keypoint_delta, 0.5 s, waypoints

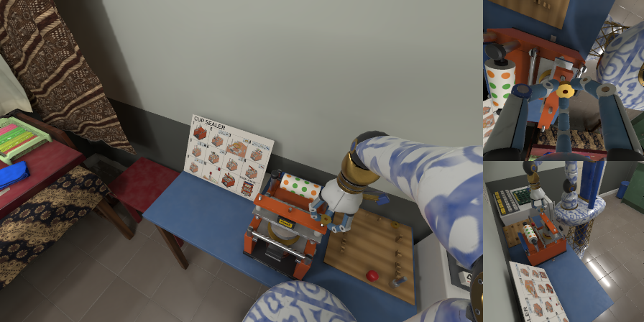R 232 525 286, -6 100 -2, -62 -5 -78, 22, tips 0 -16 145, 18 11 145, -17 10 146. Base. Camera 1604, 0 72 69, 100 0 0

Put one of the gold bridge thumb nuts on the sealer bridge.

R502501503493500490511502513t499522488i472486483m531482478 B500500500
